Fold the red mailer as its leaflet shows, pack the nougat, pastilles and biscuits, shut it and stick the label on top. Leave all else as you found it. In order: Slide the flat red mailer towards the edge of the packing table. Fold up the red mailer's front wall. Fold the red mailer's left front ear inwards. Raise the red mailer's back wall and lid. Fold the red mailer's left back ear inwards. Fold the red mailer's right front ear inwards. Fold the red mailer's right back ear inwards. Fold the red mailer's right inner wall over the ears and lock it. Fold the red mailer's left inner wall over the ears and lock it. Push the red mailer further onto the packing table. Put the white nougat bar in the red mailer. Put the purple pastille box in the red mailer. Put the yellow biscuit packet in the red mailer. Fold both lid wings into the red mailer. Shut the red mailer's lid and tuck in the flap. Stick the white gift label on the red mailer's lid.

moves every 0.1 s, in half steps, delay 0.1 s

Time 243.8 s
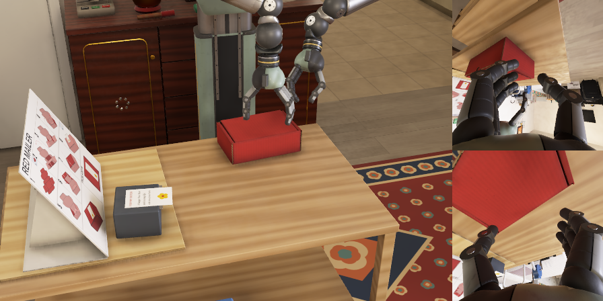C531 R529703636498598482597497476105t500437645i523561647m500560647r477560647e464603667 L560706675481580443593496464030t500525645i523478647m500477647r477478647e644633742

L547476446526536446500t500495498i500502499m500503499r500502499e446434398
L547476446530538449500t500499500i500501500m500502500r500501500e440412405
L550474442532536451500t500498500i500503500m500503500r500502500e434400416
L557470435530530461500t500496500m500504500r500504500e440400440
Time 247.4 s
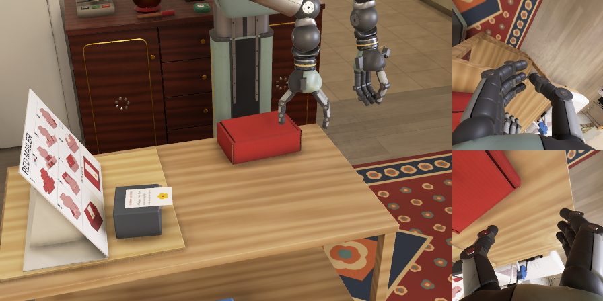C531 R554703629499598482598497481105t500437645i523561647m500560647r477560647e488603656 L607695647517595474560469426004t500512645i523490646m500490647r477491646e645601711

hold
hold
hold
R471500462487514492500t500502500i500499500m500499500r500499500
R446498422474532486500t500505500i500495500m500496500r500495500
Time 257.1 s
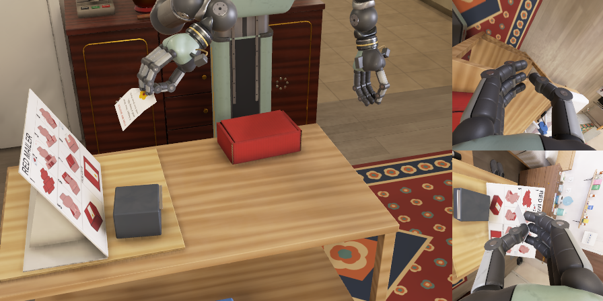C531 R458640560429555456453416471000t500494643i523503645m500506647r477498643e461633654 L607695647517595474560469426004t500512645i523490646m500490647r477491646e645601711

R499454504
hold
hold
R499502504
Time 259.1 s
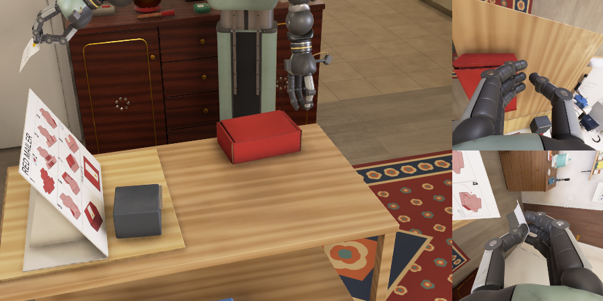C531 R386630611418554483447416489000t500493643i523503645m500506646r477498643e422626697 L556695642508595470532469410004t500512645i523490646m500490647r477491646e614601690

hold
L501502502
hold
hold
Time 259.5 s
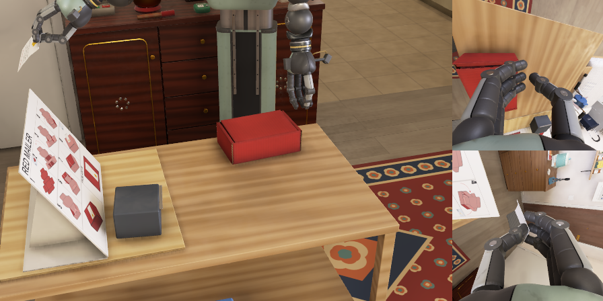C531 R386630611418554483447416489000t500493643i523503645m500506646r477498643e422626697 L556695643508595470532469410004t500512645i523490646m500490647r477491646e614601690

hold
E511504
E537513
E571525
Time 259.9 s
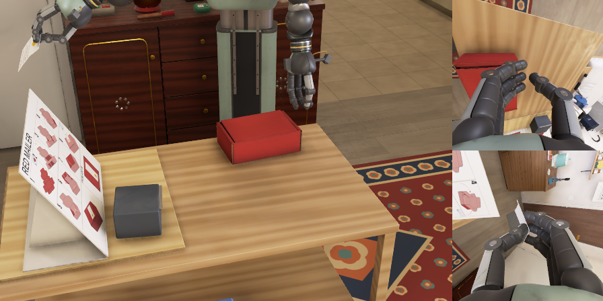C531 R386630611418554483447416489000t500493643i523503645m500506646r477498643e422626697 L556695643508595470532469410004t500512645i523490646m500490647r477491646e614601690

E601535
Rt500507497i500499500m500485493r500498499 E618542
E620542
Rm500486493 E604537
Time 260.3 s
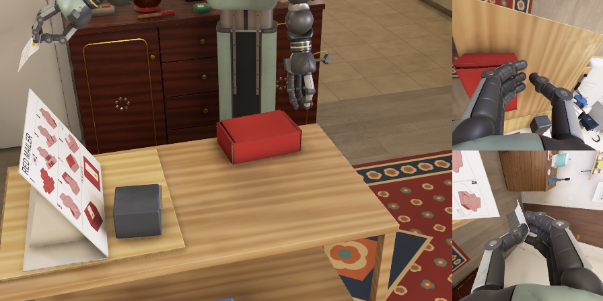C531 R386630611418554483447416489000t500493643i523503646m500506646r477498643e422626697 L556695643508595470532469410004t500512645i523490646m500490647r477491646e614601690

Rt500506496m500487493 E572525
Rt500507496i500498499
Ri500497499m500486493r500498499
Rm500487493
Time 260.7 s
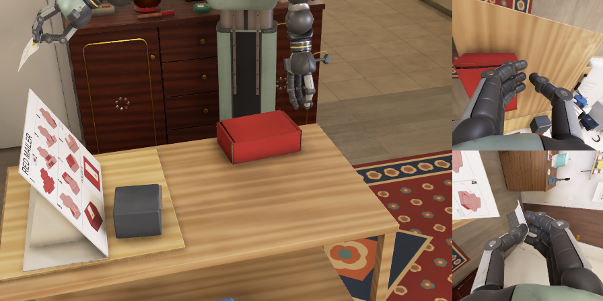C531 R386630611418554483447416489000t500493643i523503646m500505646r477497642e422626697 L556695643508595470532469410004t500512645i523490646m500490647r477491646e614601690

hold
hold
Rt500507496m500488493
hold
R531512492500494498500 L481514491
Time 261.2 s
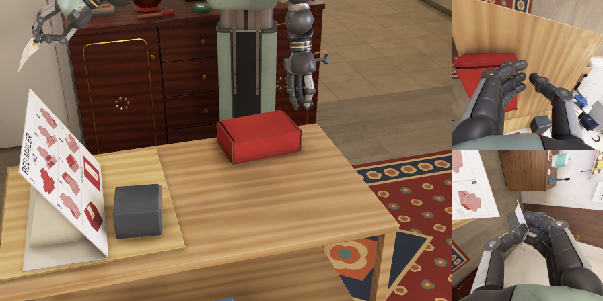C531 R386630611418554483447416489000t500492643i523502646m500505646r477497642e422626697 L556695643508595470532469410004t500512645i523490646m500490647r477491646e614601690

R578530473502486496500t500508497i500499500m500487494 L448532473500502500500
R607542459507472490500 L448532471500504500500
R615546455509456487500 L475518486
R613540461509448483500i500498499 L496504500
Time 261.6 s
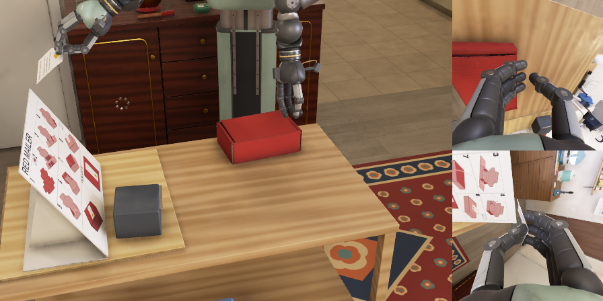C531 R403637604424559472445419478000t500492643i523502646m500505646r477497642e428629695 L547700637507595470530470410004t500512645i523490646m500490647r477491646e605604685

R615538463509446483500t500509497m500486493
R614540469509446483500
R613542481507444484500e526548504
R617544492503442486500e527574514
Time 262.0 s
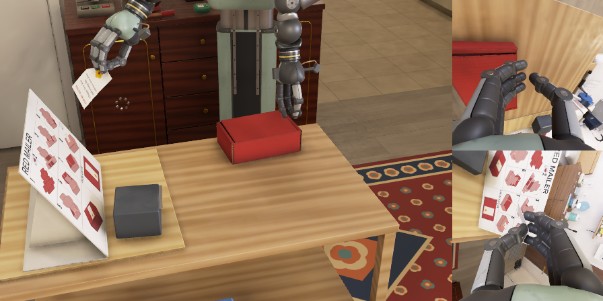C531 R429646596448570451450429451000t500493644i523502646m500506646r477497642e435635694 L547700638507595470530469410004t500512645i523490646m500490647r477491646e605604685

R616546504499442490500e527580520
R617544512495440492500e525576524
R617544518492440493500e524570528
R612544531492440493500e528576532
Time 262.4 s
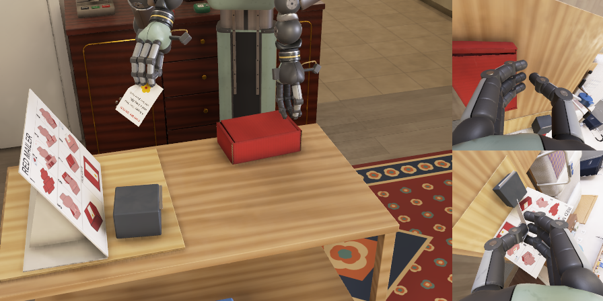C531 R455656596480572434471431434000t500493644i523502646m500506646r477497642e442653698 L547700638507595470530469410004t500512645i523490646m500490647r477491646e605605685

R605546549488442493500e537586547
R598546563484442495500e528588556
R596546570480444497500
R589546576478446497500e470570566
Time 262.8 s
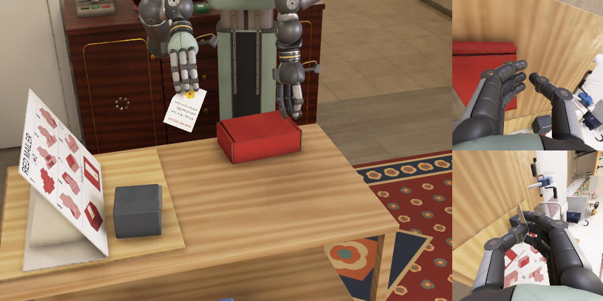C531 R479665607514565425499425434000t500493644i523502646m500506646r477497642e449672709 L547700638507595470530469410004t500512645i523490646m500490647r477491646e605605685

R583548580476448496500e459566575
R576550589474448496500e464568592
R566550598472452496500m500484492r500499500e473566604
R561550606474456496500
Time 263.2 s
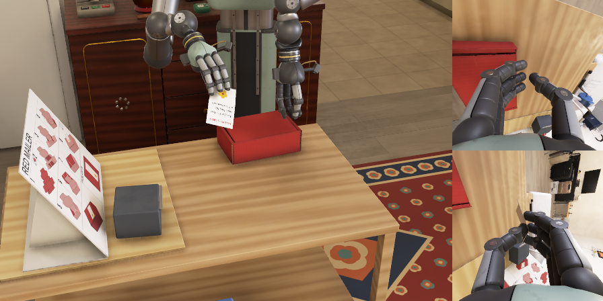C531 R497674625545550426519414453000t500493644i523502646m500506646r477497642e443689727 L547700638507595470530469410004t500512645i523490646m500490647r477491646e605605685

R561550608476462496500
R559548606482474497500
R561548606492488497500
R545534577498496500500t500507498i500499500m500486493r500501500
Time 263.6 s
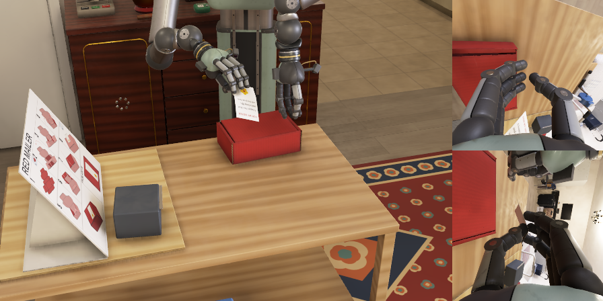C531 R511684648563538432525407472000t500493644i523502646m500506646r477497643e441701752 L547700638507595470530469410004t500512645i523490646m500490647r477491646e605605685

R524518538t500505499i500501500m500487494r500502501
Rt500506498i500499500
Rt500505498
Ri500499499r500502501
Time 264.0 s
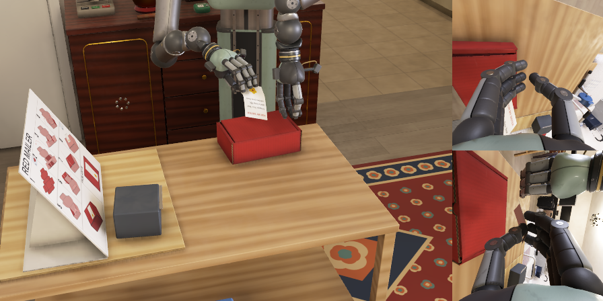C531 R516687656563538432526407472000t500492644i523503646m500506646r477498643e443704763 L547700638507595470530469410004t500512645i523490646m500490647r477491646e605605685

hold
hold
R496502502 L502498502
hold
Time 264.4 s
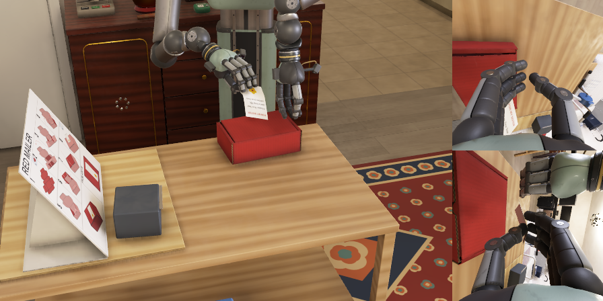C531 R516687656563538432526407472000t500492644i523503646m500506646r477500644e443704762 L547700638507595470530469410004t500512645i523490646m500490647r477491646e605605685

hold
R500506502
R504524502
R506544502500498500500e513506521
